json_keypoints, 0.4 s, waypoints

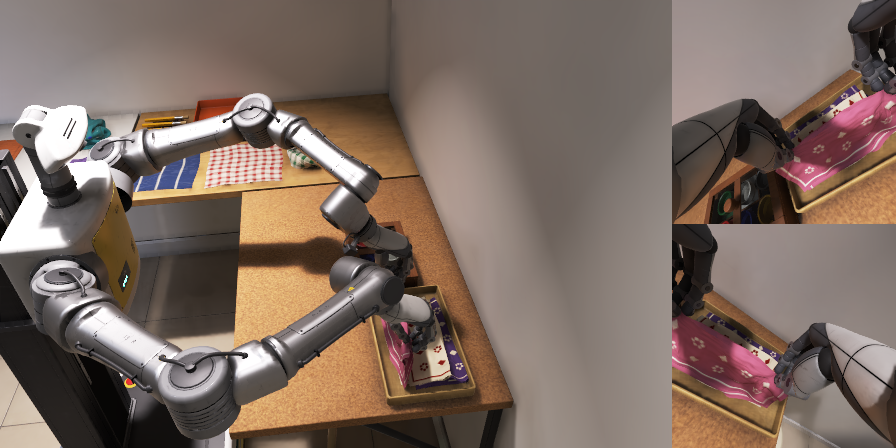R 742 -272 908, 2 0 -100, 100 -1 2, 0, tips 18 46 132, 25 61 134, 6 62 134, -11 59 131. L 742 -97 911, 1 0 -100, -100 2 -1, 0, tips 18 -47 133, 25 -60 135, 6 -58 134, -11 -54 131. Base. Camera 543 -986 1805, 6 78 -63, 99 -11 -4
{"right": {"points": [740.2, -272.4, 1028.2, 732.2, -272.3, 908.1, 752.2, -272.5, 908.4], "thumb": [17.9, 45.6, 132.2], "index": [24.6, 60.6, 134.3], "middle": [5.9, 61.7, 134.3], "ring": [-10.9, 58.7, 131.4]}, "left": {"points": [740.3, -97.0, 1030.5, 731.8, -97.1, 910.4, 751.8, -97.4, 910.7], "thumb": [18.0, -46.7, 133.1], "index": [25.1, -59.7, 134.9], "middle": [6.1, -57.6, 134.4], "ring": [-11.4, -54.4, 131.0]}, "base": [0.0, 0.0, 0.000]}

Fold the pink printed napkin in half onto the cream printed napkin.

{"right": {"points": [751.0, -272.1, 1043.7, 742.6, -272.1, 923.5, 762.6, -272.5, 923.8], "thumb": [17.9, 48.5, 131.2], "index": [24.2, 58.2, 133.5], "middle": [5.9, 61.8, 134.6], "ring": [-10.9, 59.6, 131.4]}, "left": {"points": [750.9, -97.0, 1044.6, 743.4, -97.0, 924.5, 763.3, -97.5, 924.9], "thumb": [18.0, -52.6, 131.1], "index": [24.1, -54.2, 132.9], "middle": [6.1, -56.3, 133.7], "ring": [-11.4, -54.3, 131.0]}, "base": [0.2, 0.2, 0.000]}
